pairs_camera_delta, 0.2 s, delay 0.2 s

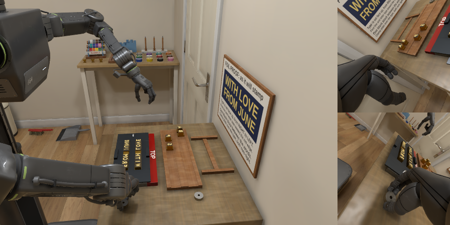R -130 253 678, 0 87 50, 8 -50 86, 22, tips 13 20 105, 20 53 106, 5 55 106, -8 33 55, -18 33 50. L -108 -55 1063, 0 88 47, -94 -15 29, 40, tips 13 -13 105, 20 -66 106, 5 -66 105, -9 -33 55, -18 -32 50. Base. Camera 555, 0 -88 -47

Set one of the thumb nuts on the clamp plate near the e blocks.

R: position x=+0 y=-6 z=-4 rotation rx=+0.1 ry=+0.0 rz=+0.0 grip=-18 thumb thumb_x=+1 thumb_y=+20 thumb_z=-6 index index_x=-1 index_y=-8 index_z=-3 middle middle_x=-1 middle_y=-11 middle_z=-4 ring ring_x=+0 ring_y=+0 ring_z=-3 little little_x=+1 little_y=+0 little_z=-3 | L: position x=+0 y=+0 z=-1 rotation rx=+0.0 ry=+0.3 rz=+0.2 grip=-1 thumb thumb_x=+0 thumb_y=+0 thumb_z=+0 index index_x=+0 index_y=+0 index_z=+0 middle middle_x=+0 middle_y=+0 middle_z=+0 ring ring_x=+0 ring_y=+0 ring_z=+0 little little_x=+0 little_y=+0 little_z=+0 | base forward=+0 left=+0 turn_left=+0.0
